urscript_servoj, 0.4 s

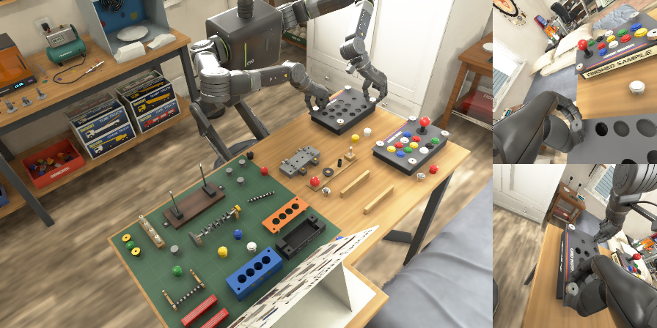R joints 112 30 -106 117 80 -43 28, 414 24 863, -1 -1 -100, 41 91 -1, 17, tips 15 30 124, 25 61 125, 6 62 125, -10 43 56, -22 41 51. L joints 125 41 -126 112 64 -71 102, 538 218 863, -1 0 -100, -90 -43 1, 17, tips 17 -30 124, 24 -61 125, 6 -61 125, -10 -41 56, -22 -41 51. Torso joints 194. Base. Camera 1192 -866 1735, -59 40 -70, 63 77 -10
servoj([1.9502, 0.5202, -1.8519, 2.0452, 1.3944, -0.7454, 0.4860]) # right
rq_move(211) # right
set_thumb([0.015, 0.030, 0.124]) # right
set_index([0.025, 0.061, 0.125]) # right
set_middle([0.006, 0.062, 0.125]) # right
set_ring([-0.010, 0.043, 0.056]) # right
set_little([-0.022, 0.041, 0.051]) # right
servoj([2.1856, 0.7077, -2.1906, 1.9514, 1.1187, -1.2381, 1.7827]) # left
rq_move(211) # left
set_thumb([0.017, -0.030, 0.124]) # left
set_index([0.024, -0.061, 0.125]) # left
set_middle([0.006, -0.061, 0.125]) # left
set_ring([-0.010, -0.041, 0.056]) # left
set_little([-0.022, -0.041, 0.051]) # left
set_torso([0.194])
set_base([0.000, 0.000, 0.0000])

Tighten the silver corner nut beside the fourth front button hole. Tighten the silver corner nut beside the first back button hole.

servoj([1.8917, 0.4094, -1.7636, 2.1650, 0.9883, -1.2292, 1.4325]) # right
rq_move(250) # right
set_thumb([0.016, 0.046, 0.119]) # right
set_index([0.022, 0.053, 0.123]) # right
set_middle([0.006, 0.055, 0.122]) # right
set_little([-0.021, 0.041, 0.051]) # right
servoj([2.1545, 0.9260, -2.1531, 1.9581, 1.1673, -0.8376, 1.0131]) # left
rq_move(250) # left
set_thumb([0.015, -0.044, 0.120]) # left
set_index([0.023, -0.053, 0.122]) # left
set_middle([0.006, -0.051, 0.121]) # left
set_ring([-0.011, -0.043, 0.056]) # left
set_little([-0.022, -0.042, 0.050]) # left
set_base([0.000, 0.000, 0.0003])
